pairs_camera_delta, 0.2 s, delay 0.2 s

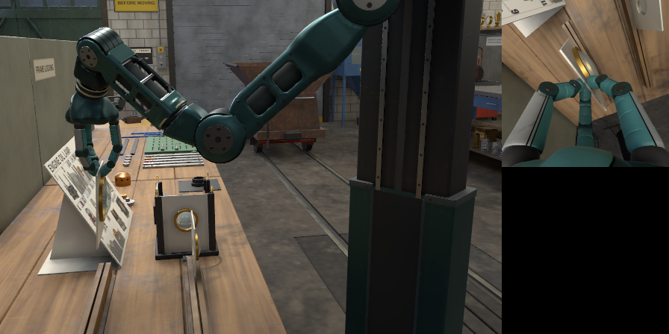R -306 3 1003, 2 97 23, 62 17 -76, 0, tips 0 -5 150, 9 5 153, -5 3 151. Base. Camera 517, -1 -97 -23

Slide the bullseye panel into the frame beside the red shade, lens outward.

position x=+1 y=-79 z=+72 rotation rx=+0.3 ry=+0.5 rz=-0.7 grip=+40 thumb thumb_x=+0 thumb_y=+25 thumb_z=-19 index index_x=-38 index_y=-21 index_z=-36 middle middle_x=+33 middle_y=-19 middle_z=-33 | base forward=+0 left=+0 turn_left=+0.0
